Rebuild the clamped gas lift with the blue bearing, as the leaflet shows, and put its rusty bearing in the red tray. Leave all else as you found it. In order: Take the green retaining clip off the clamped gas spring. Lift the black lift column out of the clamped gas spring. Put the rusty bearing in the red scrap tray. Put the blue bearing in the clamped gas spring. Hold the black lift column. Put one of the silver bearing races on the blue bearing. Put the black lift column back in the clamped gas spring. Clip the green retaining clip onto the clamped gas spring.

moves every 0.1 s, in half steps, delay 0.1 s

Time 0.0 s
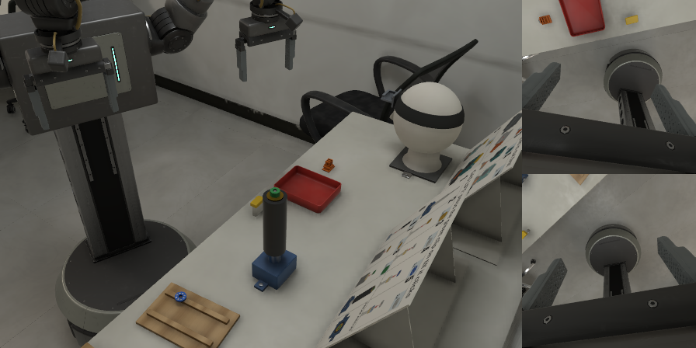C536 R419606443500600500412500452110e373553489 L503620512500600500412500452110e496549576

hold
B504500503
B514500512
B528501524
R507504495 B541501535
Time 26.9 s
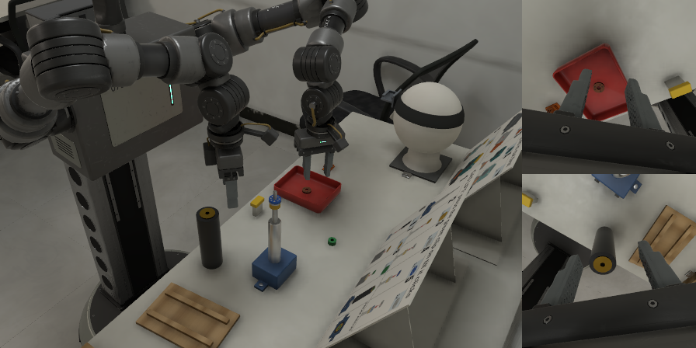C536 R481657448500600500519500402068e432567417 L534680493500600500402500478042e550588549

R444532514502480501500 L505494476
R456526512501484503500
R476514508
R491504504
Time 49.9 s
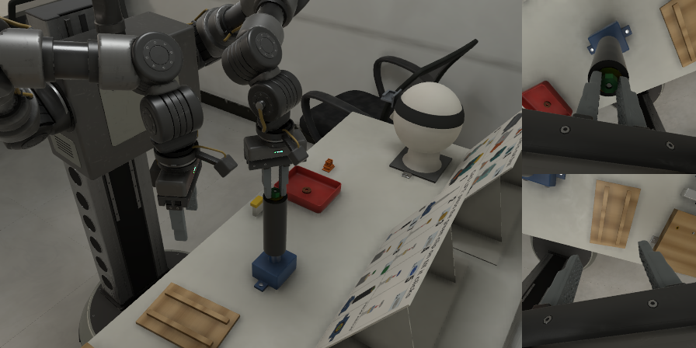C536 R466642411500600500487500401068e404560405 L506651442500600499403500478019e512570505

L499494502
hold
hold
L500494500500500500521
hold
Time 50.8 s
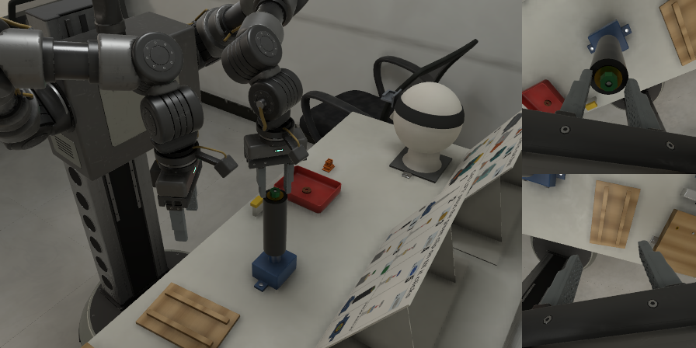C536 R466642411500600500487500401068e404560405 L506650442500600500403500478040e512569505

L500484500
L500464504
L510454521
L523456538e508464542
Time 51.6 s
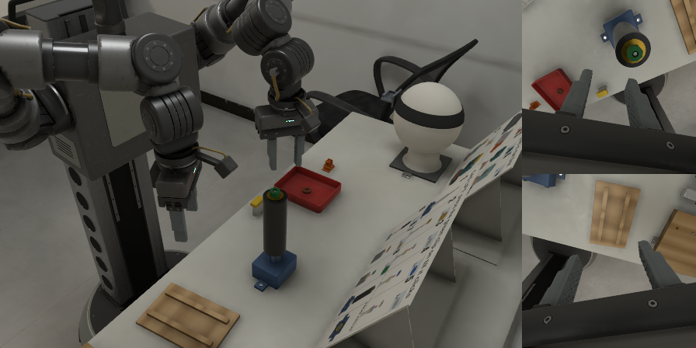C536 R466642411500600500487500401068e404560405 L512639452500600500403500478040e516561516

L531488554
L522490540
L513494522
L507498508
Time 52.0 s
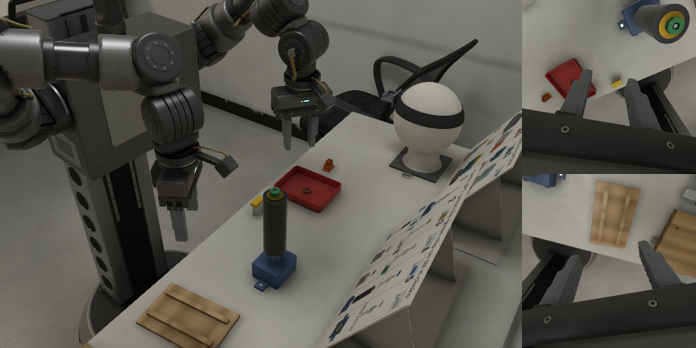C536 R466642411500600500487500401068e404560405 L519637464500600499402500478040e522559528

hold
hold
hold
hold
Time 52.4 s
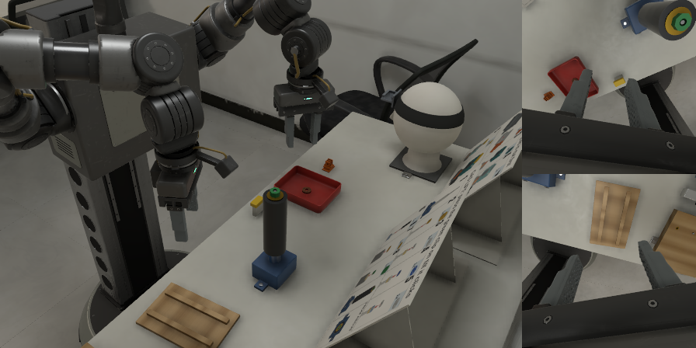C536 R466642411500600500487500401068e404560405 L520637465500600500402500478040e523559528

hold
hold
hold
hold
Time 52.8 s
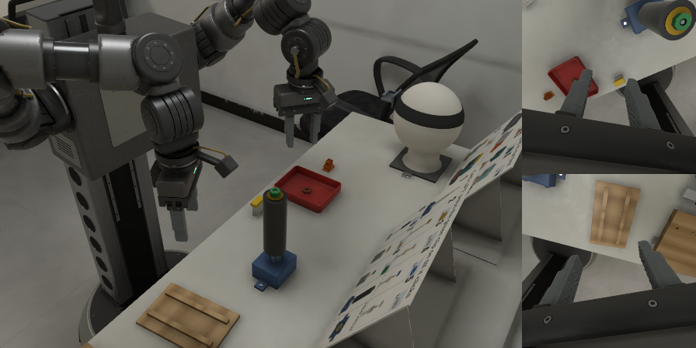C536 R466642411500600500487500401068e404560405 L520637465500600500403500478040e523559528

hold
hold
hold
hold
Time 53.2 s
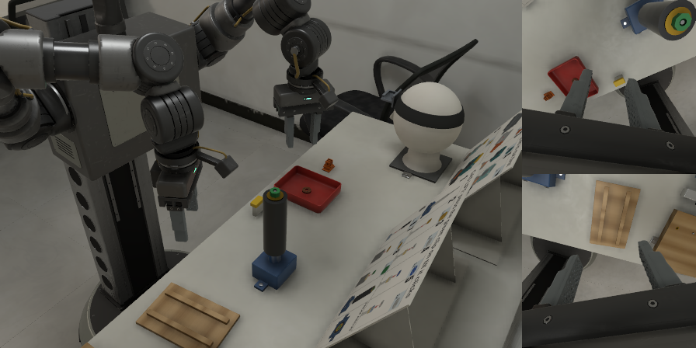C536 R466642411500600500487500401068e404560405 L520637465500600500403500478040e523559528

done
